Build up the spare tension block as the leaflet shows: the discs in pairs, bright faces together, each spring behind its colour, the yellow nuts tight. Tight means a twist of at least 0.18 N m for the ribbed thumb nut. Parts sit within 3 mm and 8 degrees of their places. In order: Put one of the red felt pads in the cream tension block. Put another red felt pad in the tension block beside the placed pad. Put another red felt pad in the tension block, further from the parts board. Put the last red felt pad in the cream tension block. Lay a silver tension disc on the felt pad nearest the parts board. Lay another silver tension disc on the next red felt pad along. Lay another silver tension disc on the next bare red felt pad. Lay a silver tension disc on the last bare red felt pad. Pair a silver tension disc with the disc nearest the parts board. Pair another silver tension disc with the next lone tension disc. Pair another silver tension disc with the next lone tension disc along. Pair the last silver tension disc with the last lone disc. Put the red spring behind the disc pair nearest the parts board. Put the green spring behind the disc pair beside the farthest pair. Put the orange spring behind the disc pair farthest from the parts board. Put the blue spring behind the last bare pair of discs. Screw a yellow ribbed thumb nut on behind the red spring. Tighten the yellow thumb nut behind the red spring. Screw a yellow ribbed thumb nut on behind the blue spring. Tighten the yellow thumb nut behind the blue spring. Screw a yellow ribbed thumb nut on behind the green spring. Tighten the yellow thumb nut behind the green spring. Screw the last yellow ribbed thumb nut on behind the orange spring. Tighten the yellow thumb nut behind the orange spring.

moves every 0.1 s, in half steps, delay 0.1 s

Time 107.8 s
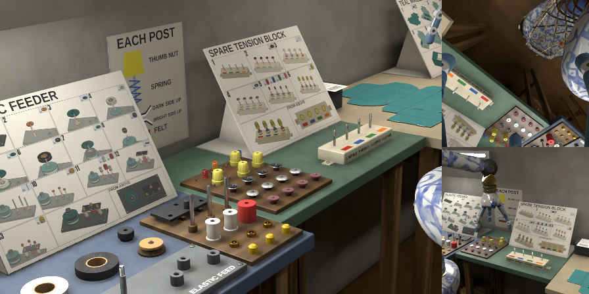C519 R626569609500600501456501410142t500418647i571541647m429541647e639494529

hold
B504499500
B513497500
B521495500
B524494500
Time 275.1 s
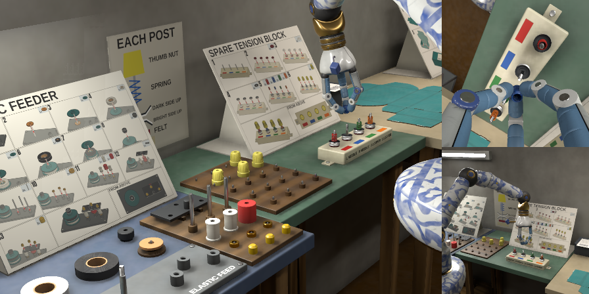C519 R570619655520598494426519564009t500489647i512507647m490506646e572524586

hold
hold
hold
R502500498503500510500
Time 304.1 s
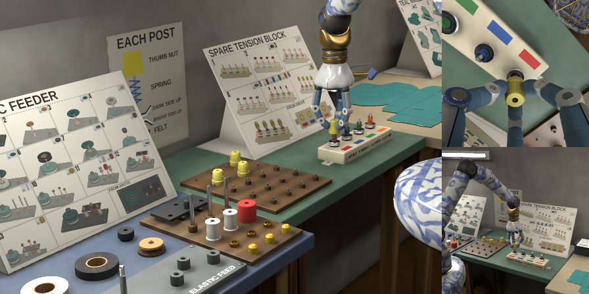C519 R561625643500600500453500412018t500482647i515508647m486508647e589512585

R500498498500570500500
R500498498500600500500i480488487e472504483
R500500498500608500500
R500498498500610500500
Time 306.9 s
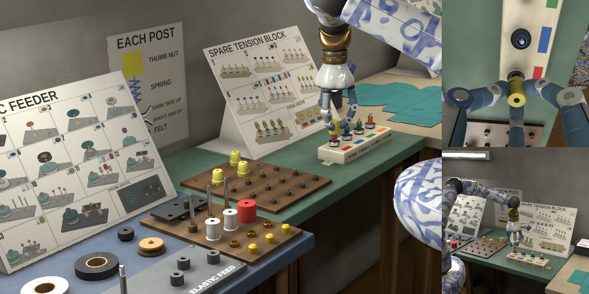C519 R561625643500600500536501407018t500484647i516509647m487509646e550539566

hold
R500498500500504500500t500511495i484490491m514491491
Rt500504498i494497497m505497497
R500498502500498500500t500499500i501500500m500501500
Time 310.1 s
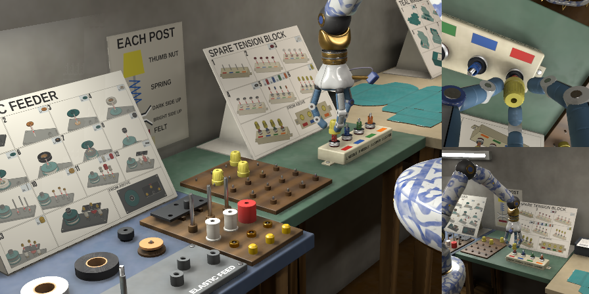C519 R561625643500600500438500421032t500476647i521512646m479512646e588513585

R500500500500478500500
hold
hold
Rt500503500i498499500m502499500
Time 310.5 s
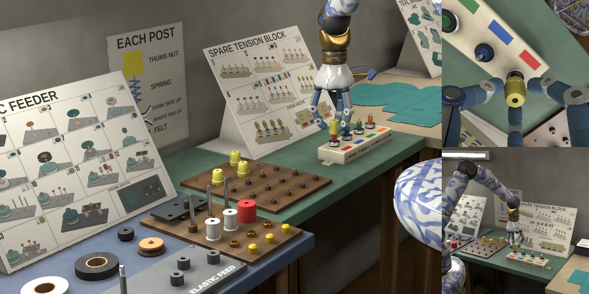C519 R561625643500600500454500411032t500476647i521512646m479512646e588513585

Rt500505500i496497500m504498500
Rt500505500
Rt500505500i496497500m504498500
Rt500501500i496498500m504498500
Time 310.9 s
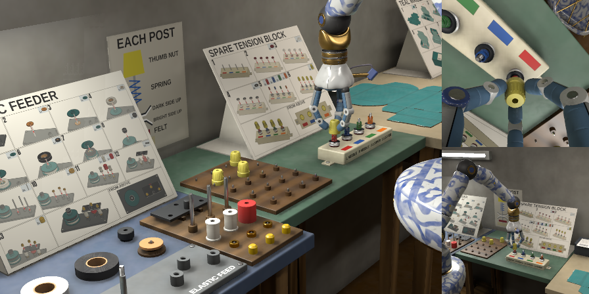C519 R561625643500600500454500411024t500480647i517510647m482510646e588513585

Ri496498500m504498500
Ri499500500m504498500
Rt500505498i496498498m504498498
Rt500512495i488493494m511494494
Rt500517492i482490489m517491489
R500498500500506500500t500513494i485492492m513493492
R500498498500546500500
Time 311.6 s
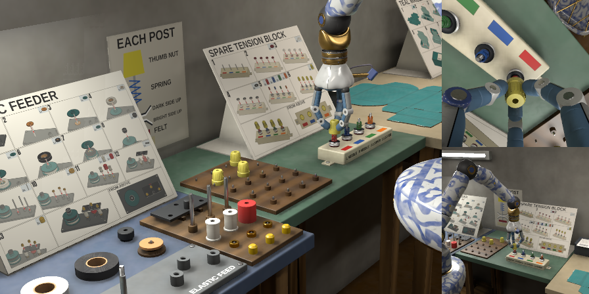C519 R561625643500600500453500411018t500482646i515508646m486508646e588513585

R500498498502588500500
R500498498502606500500i485491491m514492492
R498498498500610500500t500514493i483490490m516491491
R498498498500612500500t500516493i482489489m518490490
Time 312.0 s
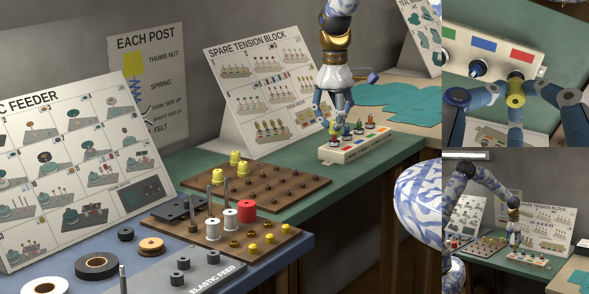C519 R561625643500600500410500457019t500482646i515508646m485508646e583514582

R500498498500610500500t500517492i481489489m519489489e468508482
R498498498500610500500i481489488
R498498498500610498500t500516492m519489488
R498498498502612498500
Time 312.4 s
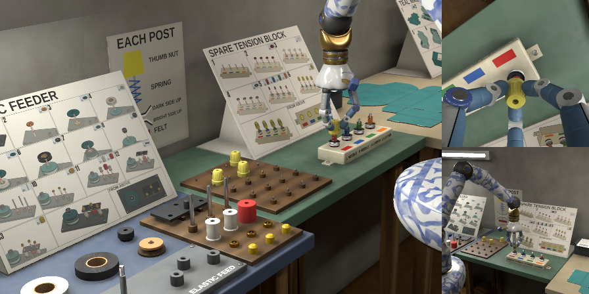C519 R561625643500600500408500538018t500483646i514508646m485508646e577516579

R498498498502612500500
R498498498502610500500
R498498498500610500500e466518482
R498498500500610500500
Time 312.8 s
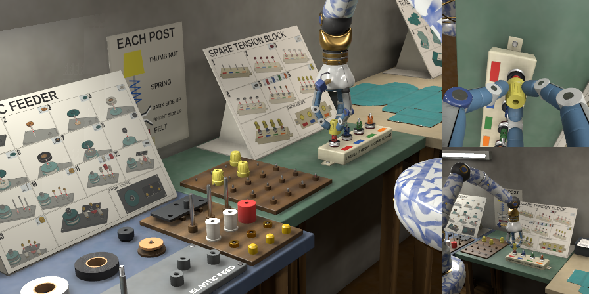C519 R561626643500600500467500594018t500483646i514509646m485509646e570519576

R498498500500608500500
R498498500502610500500
R498498500502612498500
R498498500500610498500e466526482
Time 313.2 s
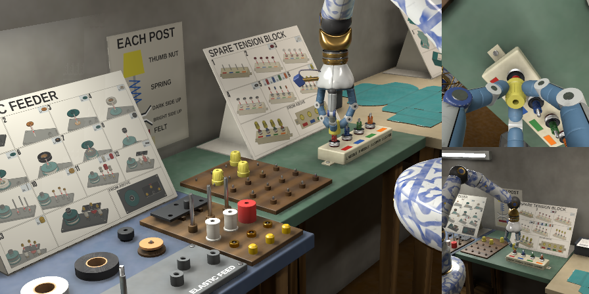C519 R561626643500600500548500588018t500483646i515509646m485509646e564523572

R498498500500610500500
R498496500502608500500
R498496500502610500500e470528484
R498498500500612500500
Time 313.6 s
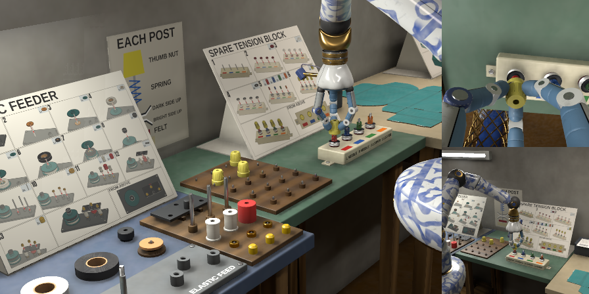C519 R561626643500600500597500524018t500483646i515509646m486509646e557529569

R498498500500612500500
R500496500500610498500
R500496500500610498500e475532489
R500496500502608500500
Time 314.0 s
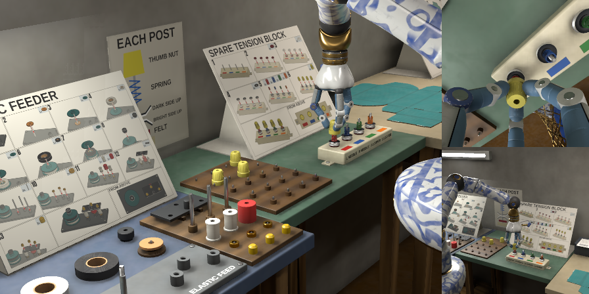C519 R561626643500600500582500443018t500484646i515509646m486509646e552536568

R498496500502600500500t500514493i479489488m518487488
R498496500500566500500
hold
R500496500500504500500
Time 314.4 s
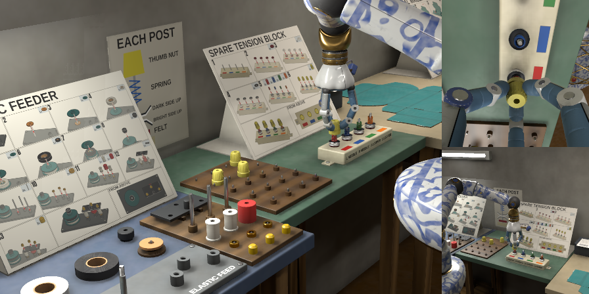C519 R561626643500600500537500407018t500483646i516509646m486509646e549539567

hold
hold
R498496500500502500500t500511495i484491491m513490492
R498494500t500504499i494497498m505497498
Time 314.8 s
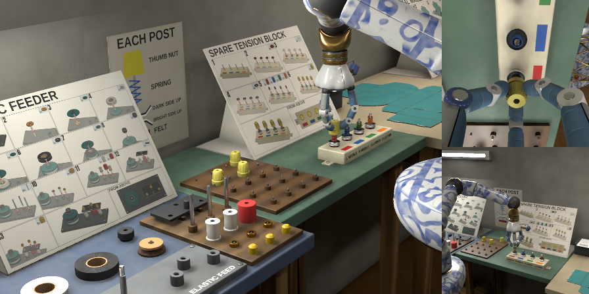C519 R561626643500600500536500407018t500483646i516509646m486509646e549539566

R500494500500498500500t500499500i501500500m499500500
R500496500500484500500t500499500i501501500m499501500e500500500
R500498500500446500500t500498499i501501499m499501499
R500498500500410500500t500498499i501501499m498501499
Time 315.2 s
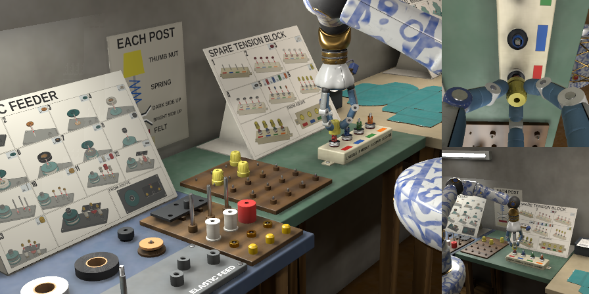C519 R561625643500600500545500411022t500482647i518510647m484510646e550538566

R500500500498394500500t500495500i503501500m496502500e521472508
R500500500498390500500i504501499m495502500
R500500500500388500500t500496501i503501500e523472509
R502498498500388502500t500498500
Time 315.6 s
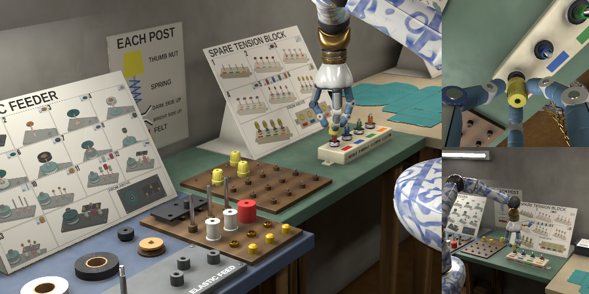C519 R560625643500600500595500469030t500477646i521512646m480512646e555532568

R500500498500390500500
R500500500500390500500m500500501e525474511
R500500498498390500500
R500498498498390500500i499500500
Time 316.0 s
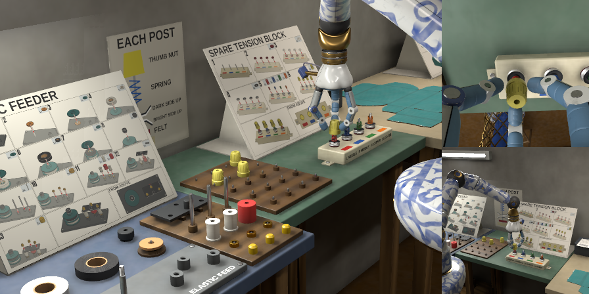C519 R561625643500600500587500549033t500476646i522512647m479512646e561526571

R502498500500388500500
R502500500500390502500e527480513
R500500500498390502500
R500500500498390500500
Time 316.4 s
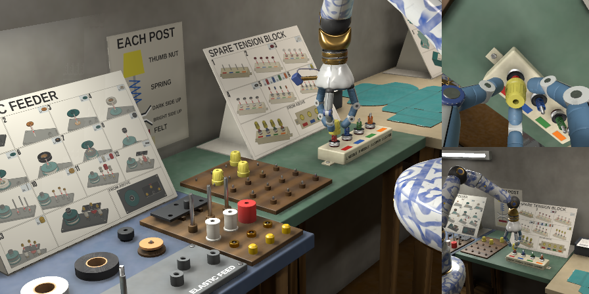C519 R561625643500600500521500598032t500476646i521512646m479512647e567521574

R500498500500390500500
R500498500500390500500
R500500500500390500500
R500500500498390500500
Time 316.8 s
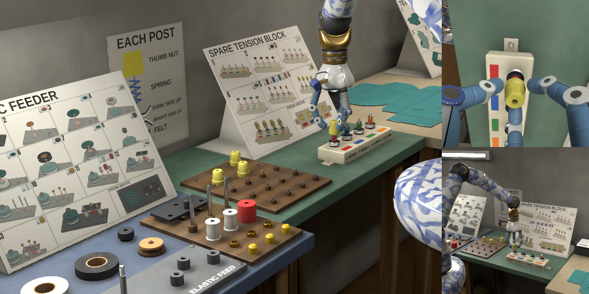C519 R561625643500600500441500581032t500476646i521512646m479512647e575516577

R502500500498390500500e524490515
R500498500500388502500
R500500500500390502500
R500500500498392500500
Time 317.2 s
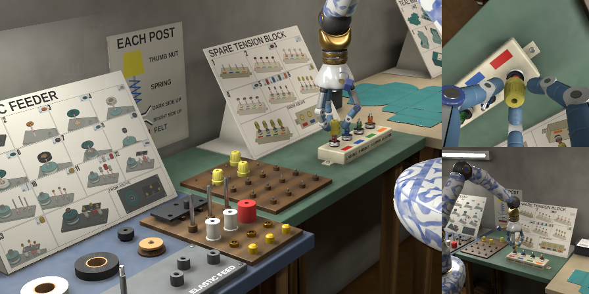C519 R561625643500600500401500510032t500476646i521512646m479512647e581514581

R500500500498390500500
R500500500500390500500
R500498500500390500500e521496510
R500498500500398500500
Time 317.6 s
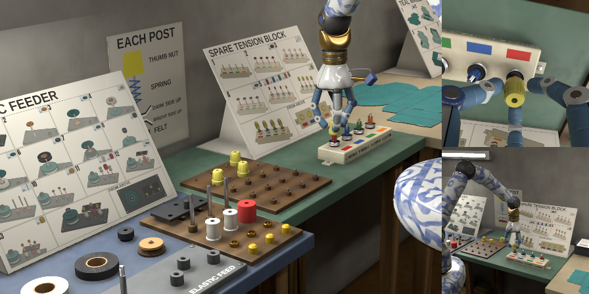C519 R561625643500600500425500433032t500476646i521512646m479512647e586513584

R500500500500438502500
R500500500500480502500
R500500500500496500500
hold
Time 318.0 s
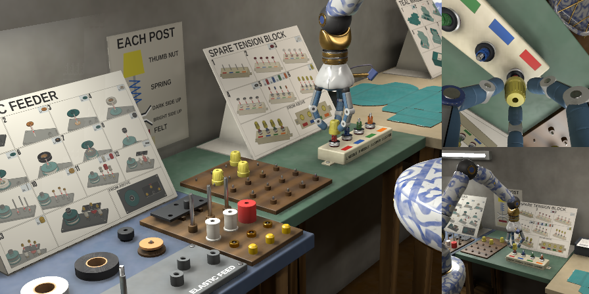C519 R561625643500600500456500410032t500476646i521512646m479512647e588513585

Rt500502500i498498500m503498499
Rt500504500i496497500m505497499
Rt500504500m505497500
Rt500504500i496498500m504498500
Rt500504500i496498500m504498500
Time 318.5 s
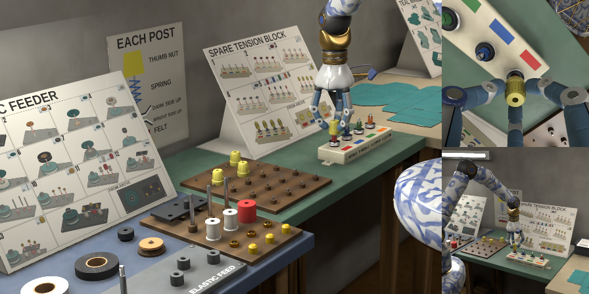C519 R561625643500600500456500410025t500479646i518510647m483510646e588513585

Rt500499500i496498500m504497500
Rt500499500i500500499m504497500
Rt500504498i495497497m505497497
Rt500512496i487492493m512493493
Rt500513495i484491492m514492491
R500498500500508500500
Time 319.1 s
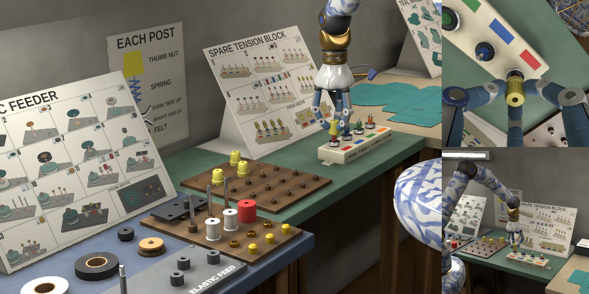C519 R561625643500600500456500410019t500481646i516509646m486508646e588513585

R500498500500544500500
R500498500500584500500
R500498498500602500500t500512495i484492492m514492492
R500498498500604500500t500513493i482491490m516491490
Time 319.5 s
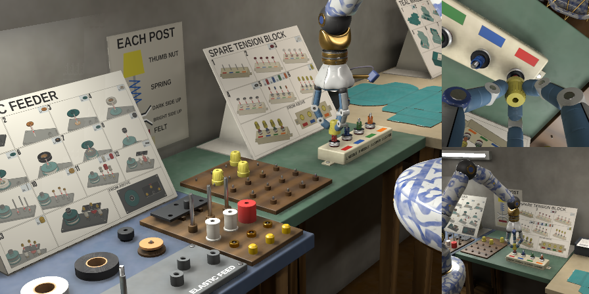C519 R561625644500600500423500436019t500482646i516509646m486508646e585513583

R500498498500606500500t500515493i481490489m518490489e468508482
R500498498500604498500t500516492i480489488m520490488
R500498498500604498500
R500498498500604500500
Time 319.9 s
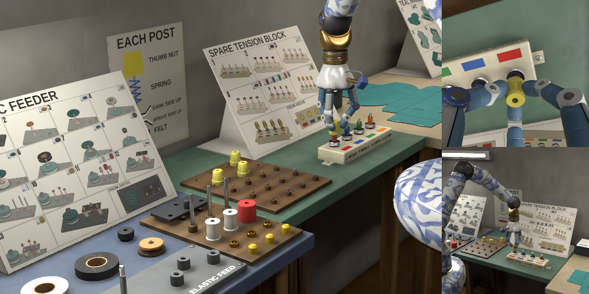C519 R561625644500600500400500510018t500482646i515509646m486507646e579515580

R500498498500604500500
R498498498500604500500
R498498498502606500500
R498498498500604498500e466514480
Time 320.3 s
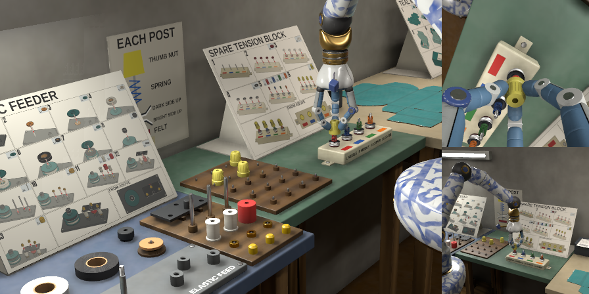C519 R561625644500600500438500578018t500482646i515509646m486507646e574517577

R498498498500604500500
R498498498500604500500
R498498498500604500500
R496498498500604498500e468522482
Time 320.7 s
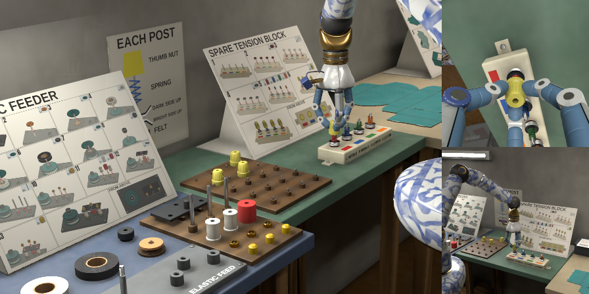C519 R561626643500600500511500599018t500482646i515509646m486508646e567521574

R496498498502604500500
R496498500502604500500
R498498500500606500500t500514493i479490488m518488488e467528486
R498498500500604500500i478493487m517486488
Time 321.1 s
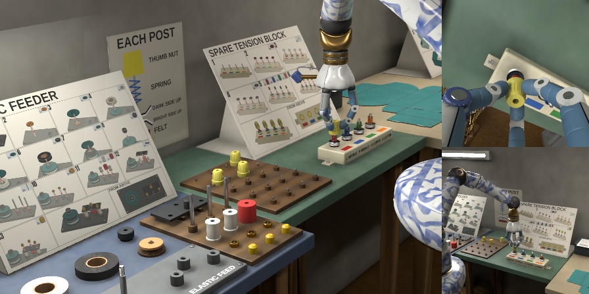C519 R561626643500600500579500561018t500484645i516507646m487511646e560526571

R498498500500604500500i477494487m518484487
R498498500500604500500
R498498500500604498500i476496488m517482487
R498498500500606498500t500512494m515481488e473532487
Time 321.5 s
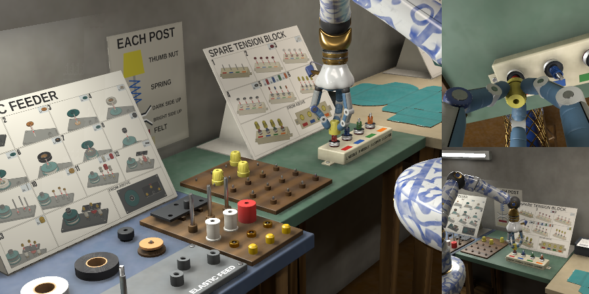C519 R561626643500600500599500488018t500484645i517506646m489513646e555532569

R498498500502608500500i475498487m514479487
R498498500502598500500
R498498500500562500500i474499487m512476488
Rm510476489
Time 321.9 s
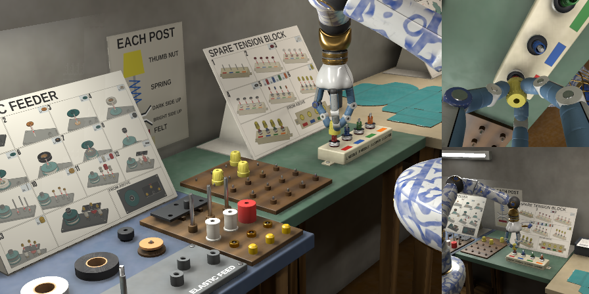C519 R561626643500600500566500425018t500484645i517506646m491515646e551537567

Ri473500487m509475489
Ri473501487m508474488
Rt500510495i480497490m509481491
Rt500503499i493500498m503494498
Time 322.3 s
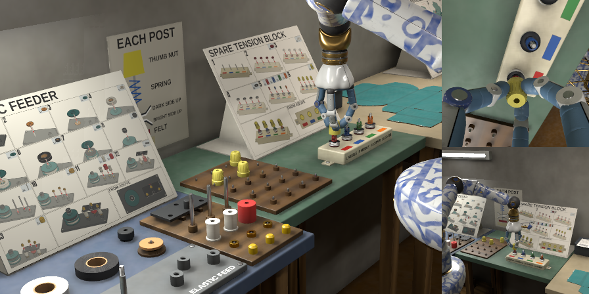C519 R561626643500600500563500422018t500484645i516507646m491514646e551537567

R498494500t500499500i501499500m500501500
R500490500t500499500i501500500m499501500
R500488500t500498500i501500500m498500500
R500480500500496500500t500498500i501500499m498500500
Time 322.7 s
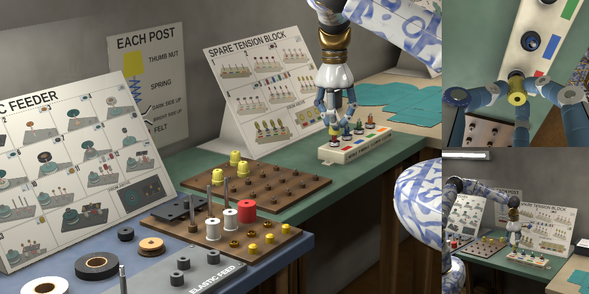C519 R561625643500600500563500422022t500482646i519508647m490517646e551537567

R500474500500490500500t500494500i504502499m492501500
R494466499500474500500i503504499m490501500e507486493
R482466496498456500500m491498500
R465476492498432500500t500498500i501503500m494497500
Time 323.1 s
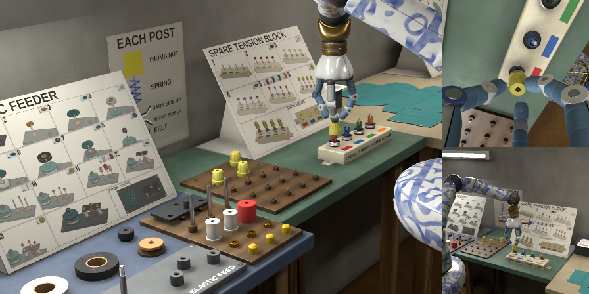C519 R559618643500600500573500432032t500477646i522510646m482517646e553533565

R451488490500412500500i500502500m497497500
R445498490500400500500m499498500e507486493
R443504490500398500500t500499500e504490496
R443508490500396500500e506492501
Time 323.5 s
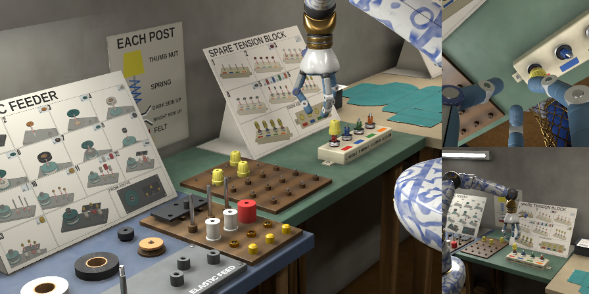C519 R549616641500600500600500492034t500476646i522513646m478514646e555529563

R443508488500396502500e506494503
R443508488498396502500
R443510490498398500500
R443510490500398502500
